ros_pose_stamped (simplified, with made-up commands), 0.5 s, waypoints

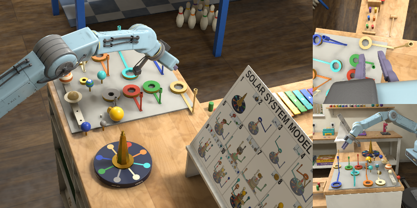R 828 229 164, 60 21 -77, 34 -94 1, 28. Base. Camera 241 -1101 1236, 29 70 -66, 94 -35 4
pose: {position: {x: 0.8277, y: 0.2294, z: 0.1643}, orientation: {x: -0.927, y: -0.165, z: -0.334, w: 0.054}}
gripper: {position: 0.0282}
base: {forward: 0.0000, left: 0.0000, turn_left: 0.000}

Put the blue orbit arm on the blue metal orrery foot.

pose: {position: {x: 0.8276, y: 0.2310, z: 0.1638}, orientation: {x: -0.927, y: -0.165, z: -0.333, w: 0.054}}
base: {forward: 0.0000, left: 0.0994, turn_left: 0.000}
